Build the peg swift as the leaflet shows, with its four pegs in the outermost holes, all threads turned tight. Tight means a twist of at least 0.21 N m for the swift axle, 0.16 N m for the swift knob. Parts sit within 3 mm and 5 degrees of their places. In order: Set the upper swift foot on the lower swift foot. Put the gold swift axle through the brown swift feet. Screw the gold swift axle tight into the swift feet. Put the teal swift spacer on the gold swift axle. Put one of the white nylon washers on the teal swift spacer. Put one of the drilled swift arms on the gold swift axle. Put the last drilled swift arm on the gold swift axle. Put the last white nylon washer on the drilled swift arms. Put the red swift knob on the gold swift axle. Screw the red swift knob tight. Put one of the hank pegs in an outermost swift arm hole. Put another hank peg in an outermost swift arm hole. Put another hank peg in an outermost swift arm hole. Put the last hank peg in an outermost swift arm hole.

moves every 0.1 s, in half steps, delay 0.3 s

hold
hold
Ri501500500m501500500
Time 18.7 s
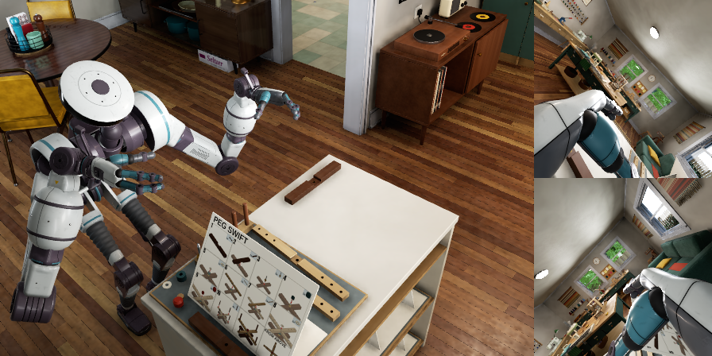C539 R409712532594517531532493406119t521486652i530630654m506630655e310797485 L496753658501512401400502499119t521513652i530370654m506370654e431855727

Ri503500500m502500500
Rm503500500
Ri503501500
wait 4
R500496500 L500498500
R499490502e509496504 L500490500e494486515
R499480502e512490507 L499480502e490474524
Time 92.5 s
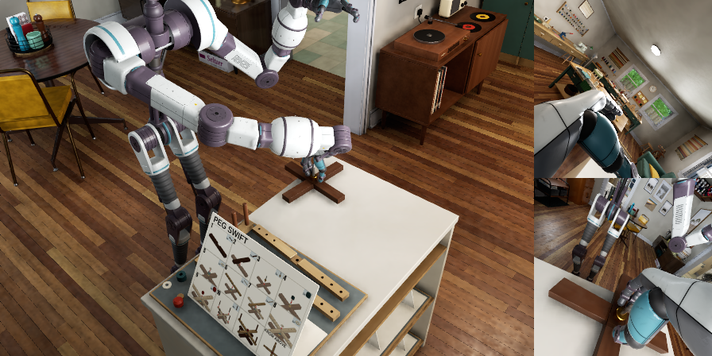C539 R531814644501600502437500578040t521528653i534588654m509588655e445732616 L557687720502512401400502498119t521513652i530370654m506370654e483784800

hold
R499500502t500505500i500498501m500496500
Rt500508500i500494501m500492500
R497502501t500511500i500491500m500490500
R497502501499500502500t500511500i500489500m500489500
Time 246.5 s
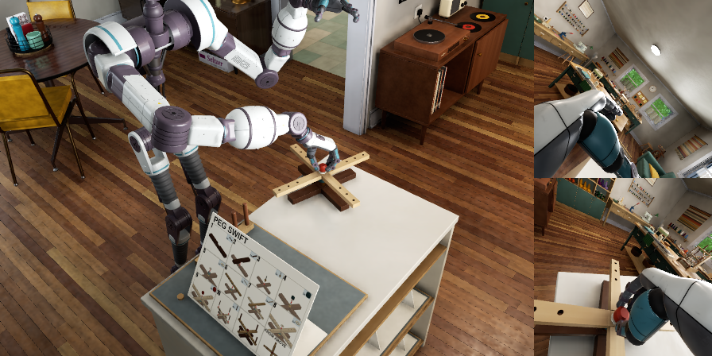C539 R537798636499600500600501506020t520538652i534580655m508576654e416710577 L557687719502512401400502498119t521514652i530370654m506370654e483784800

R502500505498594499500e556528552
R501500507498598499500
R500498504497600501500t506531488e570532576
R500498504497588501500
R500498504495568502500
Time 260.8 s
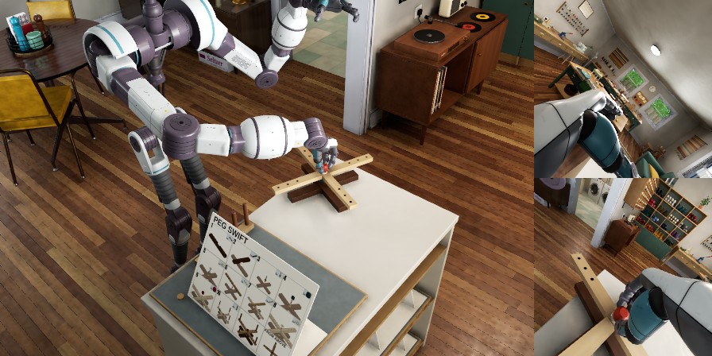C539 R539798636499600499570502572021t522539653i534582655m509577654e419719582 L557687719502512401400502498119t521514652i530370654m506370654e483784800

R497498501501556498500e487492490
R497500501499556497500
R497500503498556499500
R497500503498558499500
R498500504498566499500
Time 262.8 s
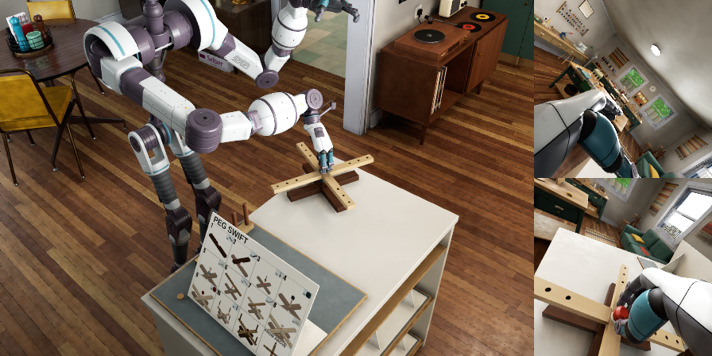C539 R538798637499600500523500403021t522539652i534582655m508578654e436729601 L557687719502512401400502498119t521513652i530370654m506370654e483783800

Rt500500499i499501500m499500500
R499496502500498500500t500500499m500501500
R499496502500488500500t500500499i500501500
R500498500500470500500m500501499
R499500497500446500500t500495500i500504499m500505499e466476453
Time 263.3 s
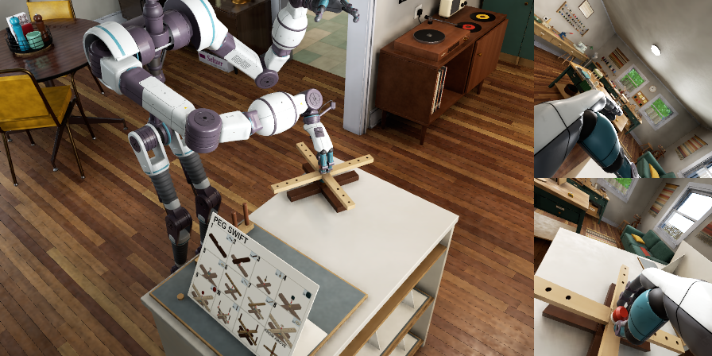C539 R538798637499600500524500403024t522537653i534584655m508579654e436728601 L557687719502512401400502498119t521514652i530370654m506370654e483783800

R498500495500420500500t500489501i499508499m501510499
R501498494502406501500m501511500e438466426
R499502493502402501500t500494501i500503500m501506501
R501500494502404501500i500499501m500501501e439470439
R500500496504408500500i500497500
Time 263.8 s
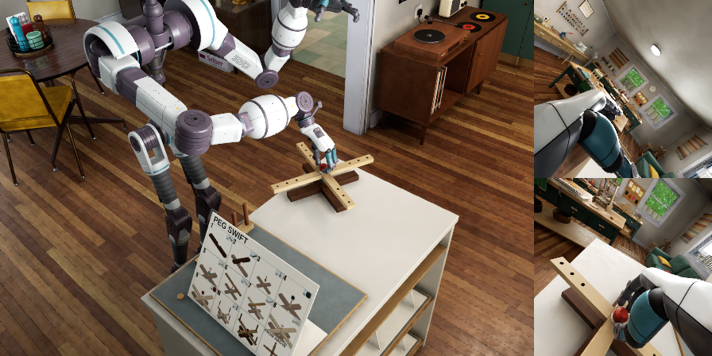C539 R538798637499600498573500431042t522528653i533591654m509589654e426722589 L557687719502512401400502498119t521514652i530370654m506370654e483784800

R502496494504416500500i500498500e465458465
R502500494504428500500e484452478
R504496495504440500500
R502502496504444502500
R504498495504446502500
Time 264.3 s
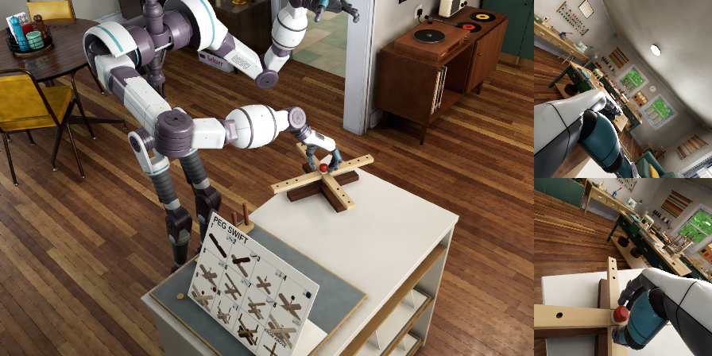C539 R538797636499600498600501505043t522526653i534590654m509590655e417712578 L557687719502512401400502498119t521514652i530370654m506370654e483783800

R504496495502448501500
R503500499502448501500
R504502502502448501500e504554515
R504502500501444503500e509572524
R503502499501438503500
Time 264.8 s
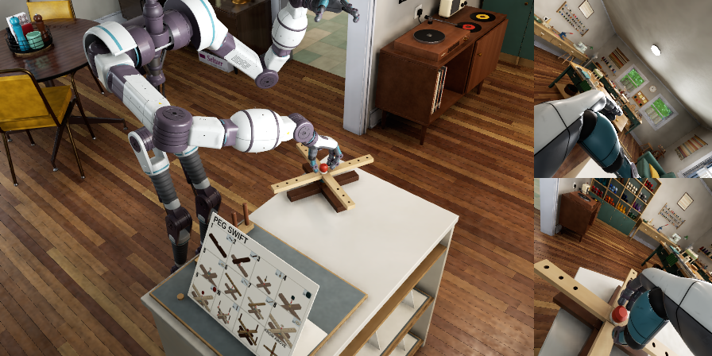C539 R538797636500600498585501553043t522526653i534590654m509590655e417712578 L557687719502512401400502498119t521514652i530370654m506370654e483783800

R502504501501432503500
R504500502501422503500
R503500503500414504500e578506577
R504500506498408504500
R504498506498406504500
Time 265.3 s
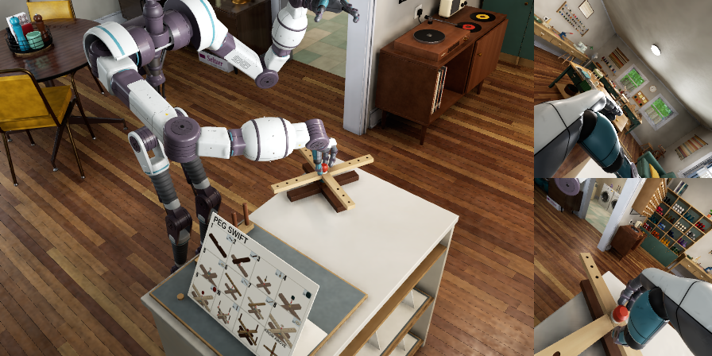C539 R539797635501600500539500592043t522526653i534590654m509590655e424726588 L557687719502512401400502498119t521514652i530370654m506370654e483783800

R502500505498420506500
R502498505496440505500e569476588
R499496502497466503500
R498498499497488503500
hold
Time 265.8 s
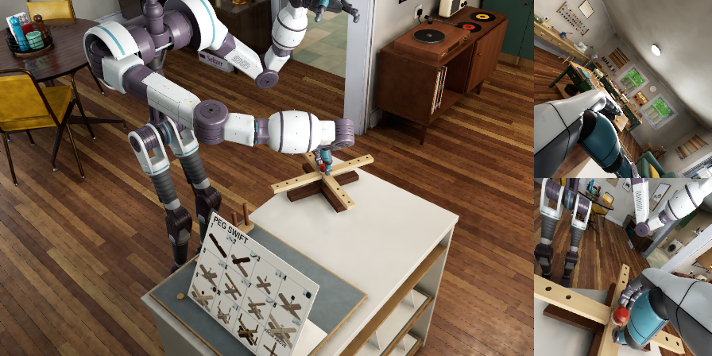C539 R540798637501600501470499595043t522526653i534590654m509590655e442725608 L557687720502512401400502498119t521514652i530370654m506370654e483783800

hold
hold
hold
R502500501
R502502501
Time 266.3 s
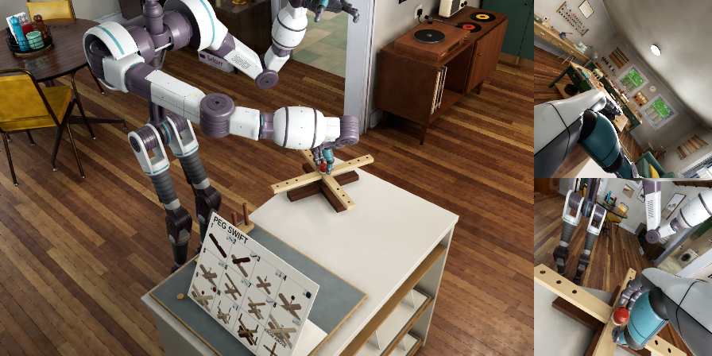C539 R539797636500600500461500592043t522526653i534590654m509590655e447723614 L557687719502512401400502498119t521514652i530370654m506370654e483784800

hold
hold
hold
Rt500502500i500498500m500497500
R501498498t500506500i500494500m500494500
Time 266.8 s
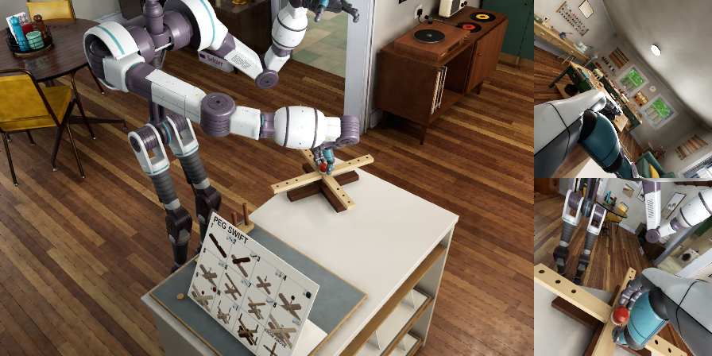C539 R540798637499600500461500592043t522526653i534590654m509590655e448723615 L557687719502512401400502498119t521514652i530370654m506370654e483784800

R499498497t500509500i500491500m500491500
R498498499501500498500t499511500i500489500m500489500
Rt500501500i500499500m500499500
Rt501509497i499496498m500497498
Rt502521492i498490496m499493495
R501502498500502500500t503525491i498487496m499489495
R501500498500518500500t502525492i498484496m499487496
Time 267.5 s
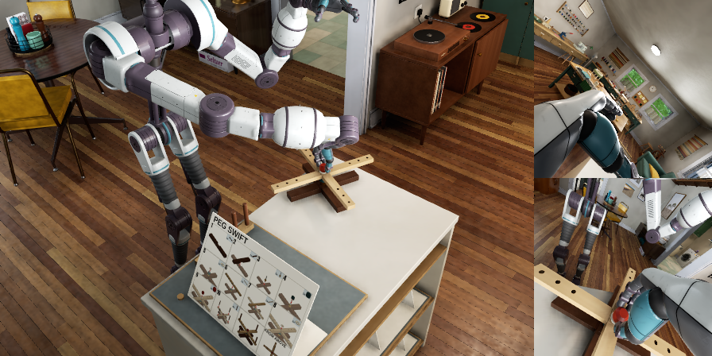C539 R540797637500600500461500592027t521535653i534583655m509581655e447723614 L557687719502512401400502498119t521514652i530370654m506370654e483784800

R501500498500540500500t502521493i498485496m500490497
R498500495501568498500e433512412
R496502494501588498500t503524492i498484496m500490496
R496502494502594496500t503528490i497483495m500488495
R497502497502592496500t504530489i497482495e411498407
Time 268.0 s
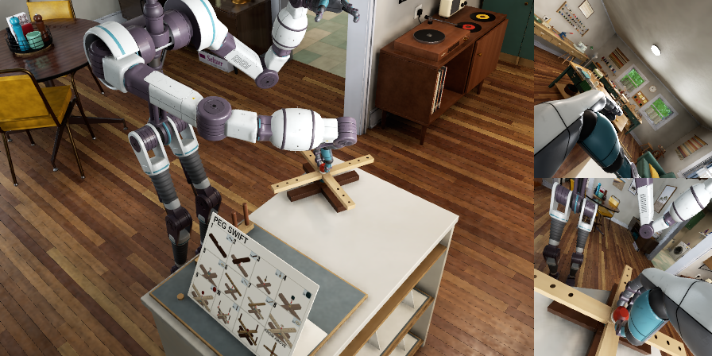C539 R540797636499600499480501598021t522539652i534582654m508578653e439724604 L557687720502512401400502498119t521514652i530370654m506370654e483783800

R497500497502582494500e429472422
R497500497502572494500i497482494
R497500497502566496500e460458457
R496500498502562496500
R496500498502556496500
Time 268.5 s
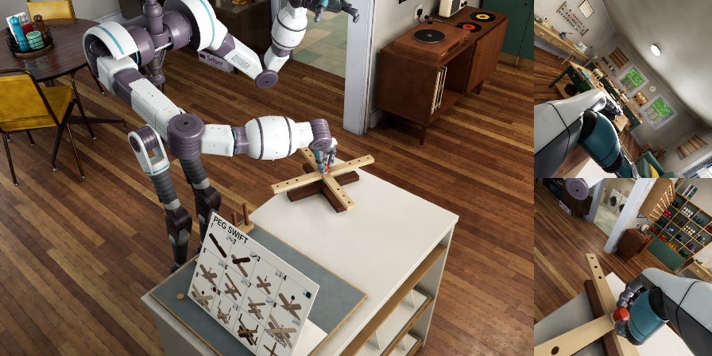C539 R539797636499600499552501586021t521539652i534582654m509578653e423723585 L557687719502512401400502498119t521514652i530370654m506370654e483784800

R497500501501554498500e486476483
R497500501501554498500e487496490
R497500501501556498500
R497500503499556497500
R497500503498558499500
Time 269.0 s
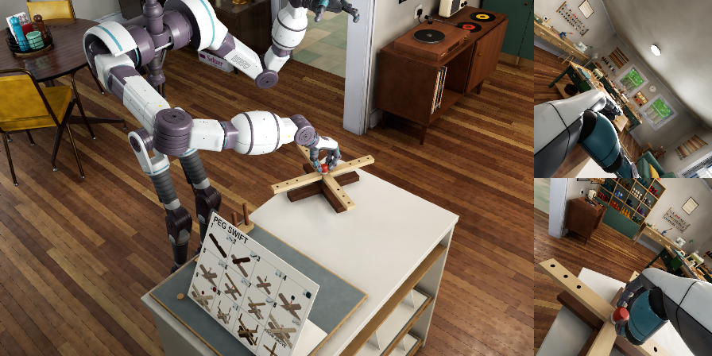C539 R538798636499600500589501545021t521539652i535581654m509578653e416713578 L557687719502512401400502498119t521514652i530370654m506370654e483784800

R498500504498566499500
R498500504499578497500e521528522
R498500506499586497500
R499500506498594499500e551530548
R499500508498598499500
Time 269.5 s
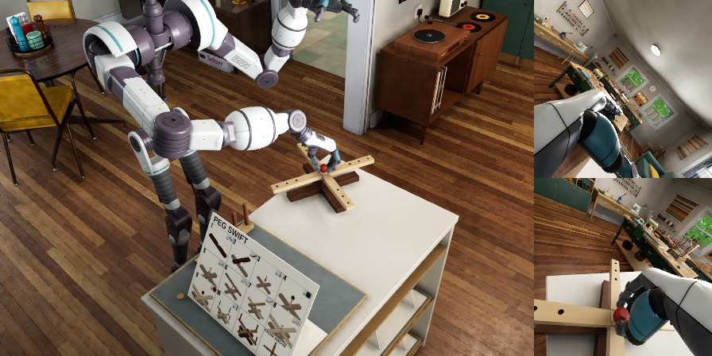C539 R538798636499600500599501484021t520539652i535581654m509578653e417718580 L557687719502512401400502498119t521514652i530370654m506370654e483783800

R501500509498600499500e569530573
R501500507497592501500e567524577
R501500507496572500500t506529489m499487495
R499500506496548500500
R498500504497524501500
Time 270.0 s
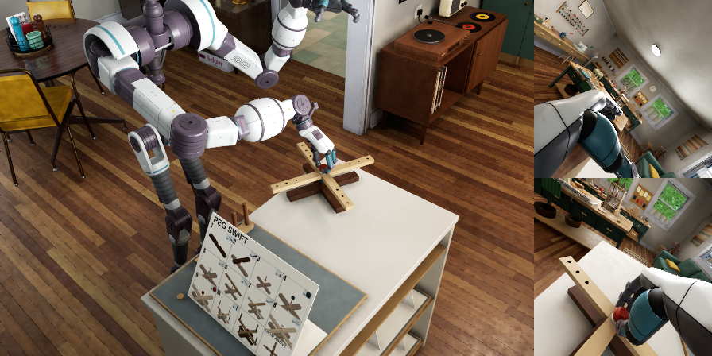C539 R537798637501600502551501414021t520539652i535581654m509578653e431726595 L557687719502512401400502498119t521514652i530370654m506370654e483783800

hold
Rt506528490m500488495
Rt505521493i497485496m500491497
Rt503513496i498491497m500495498
R500500500t500502500i500498500m500499500
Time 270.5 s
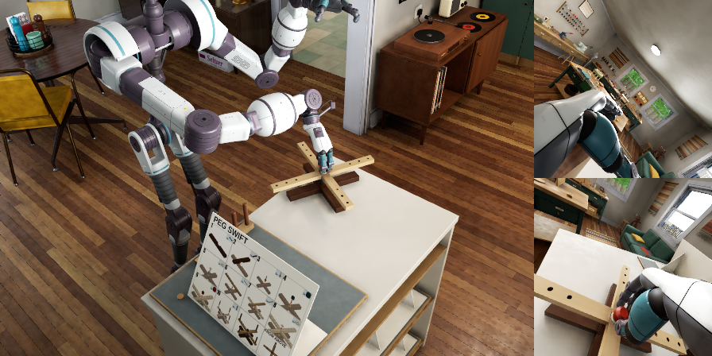C539 R538798637501600500523500403020t521539652i535582654m508578653e435729601 L557687719502512401400502498119t521514652i530370654m506370654e483783800

R500498500500498500500t499500500i500500499m499500500
R500498500500496500500t499500500i500501500m500501500
R500498500500490500500t499500500
R501498498499474502500t500499500m500501500
R501498498499452502500t500496500i500503500m500504500e472476459
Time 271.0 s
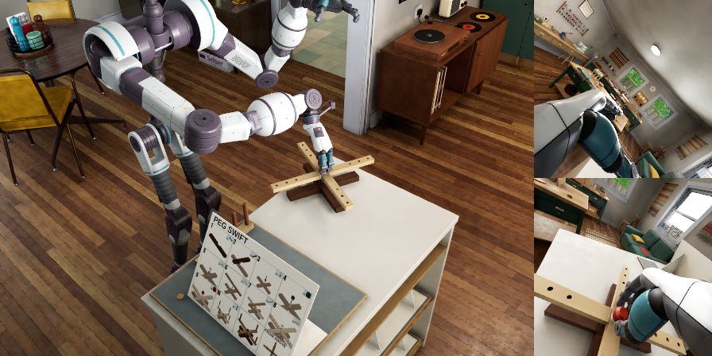C539 R537798637500600500524500403024t521537653i535584655m508579654e435729600 L557687719502512401400502498119t521513652i530370654m506370654e483784800

R500500496500426500500t500490500i499508500m500509500
R498500495500408500500t500490500m501510500e438466426
R497500492502402501500t500493500i499503500m501506500
R501498494503402499500i500499500e438468436
R501500494504408500500i500498500
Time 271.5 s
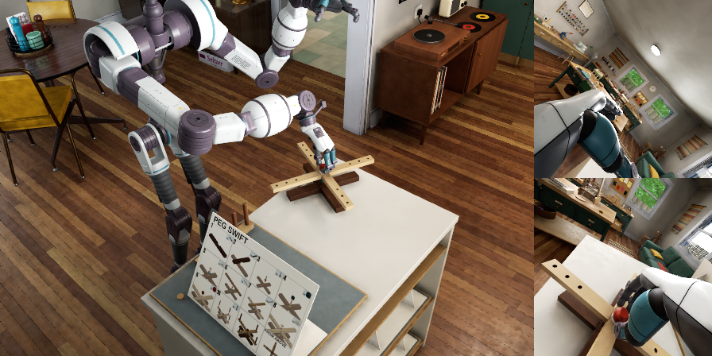C539 R538797637499600499563499423037t521531653i534589655m508586654e427723589 L557687720502512401400502498119t521513652i530370654m506370654e483784800

R502498494504414500500t500500501e461464464
R502500496504426500500e480454476
R504496495503438499500
R502500496502444501500
R503500497502446501500
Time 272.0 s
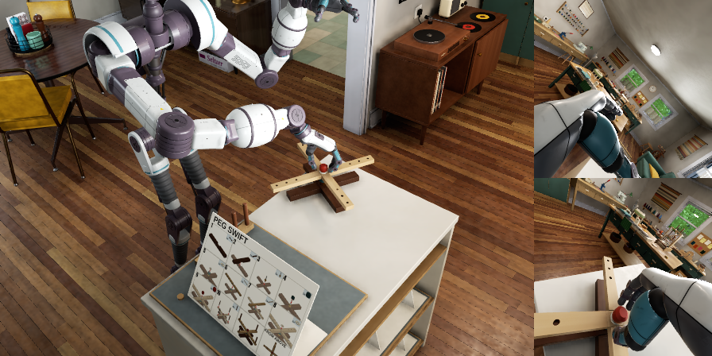C539 R537798636499600498599501490044t521526653i534590655m509590654e417716579 L557687719502512401400502498119t521513652i530370654m506370654e483784800

R503500497504446502500
R505500498504448502500
R504500500502448501500
R502502501502444501500e508570521
R503502499501438503500
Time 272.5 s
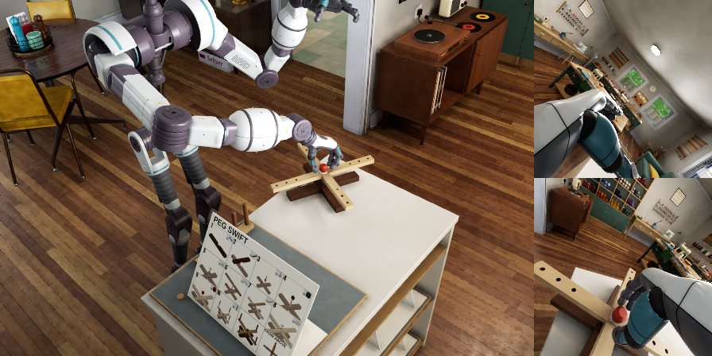C539 R538797636500600499590501543043t521526654i534590655m509590654e417710578 L557687719502512401400502498119t521514652i530370654m506370654e483783800

R502504501501434503500
R506500502499426502500
R503502503498416504500
R504500506498408504500e589496591
R504500506498404504500
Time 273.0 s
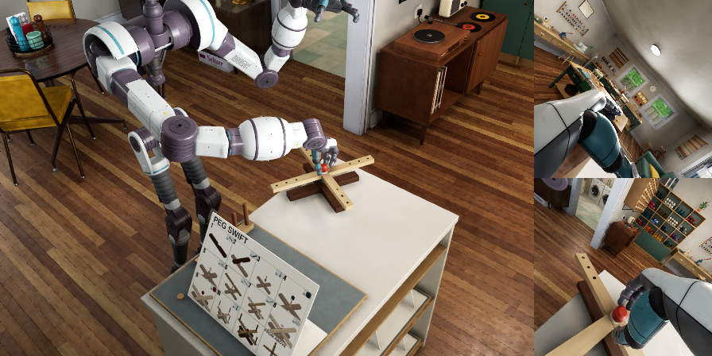C539 R539797635501600500549500587043t521526654i534590655m509590654e424725587 L557687719502512401400502498119t521513652i530370654m506370654e483783800

R502498505498416504500
R499500506498436506500
R499498502496462505500
R500498500495484502500
hold
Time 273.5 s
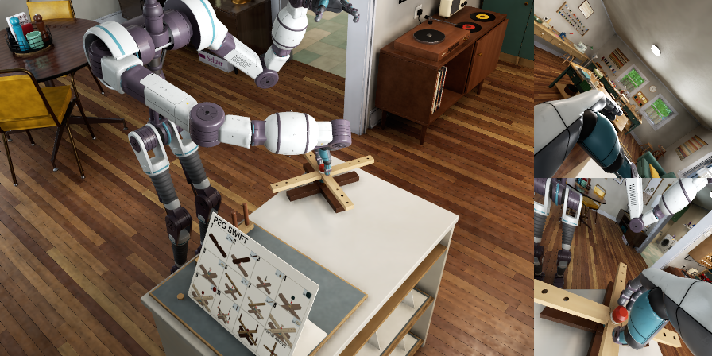C539 R540797636502600502477499597043t521526654i534590655m509590654e441725607 L557687719502512401400502498119t521513652i530370654m506370654e483783800

hold
hold
hold
R500500500499502502500t500503500i500498500m500499501
Rt500506500i500494500m500495501
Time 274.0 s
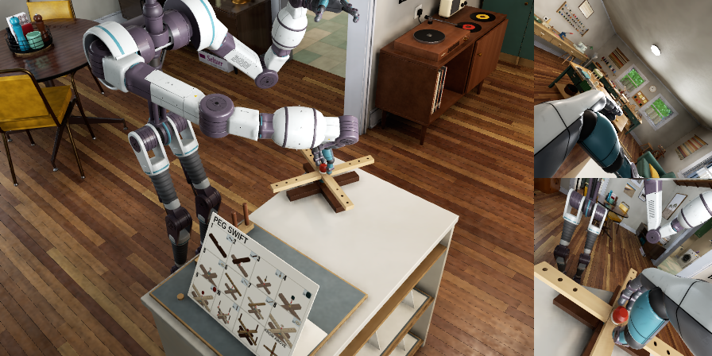C539 R540797636501600500460500592043t521526654i534590655m509590654e447723614 L557687719502512401400502498119t521514652i530370654m506370654e483783800

R500502500t500509500i500491500m500492500
R499502502502498501500t500511500i500489500m500489500
Rt500505500i500499500m500494500
Rt500504500m500495500
R501502498t501506498i499494499m500497499
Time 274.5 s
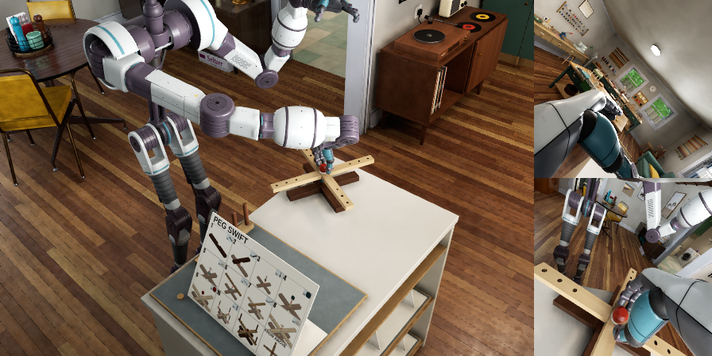C539 R540797636500600500461500592031t521533654i534584655m509584655e447723615 L557687719502512401400502498119t521514652i530370654m506370654e483783800

R501502498500504500500t502519494i498486497m499491496
R499500497498520499500t503526491i498482495m499488494e483498469
R499500497498540499500t503527491i498482495m499488495
R498502495500566500500t504529489i497481494m500489495
R498502495501588498500t505533487i496480493m500488495e412516390
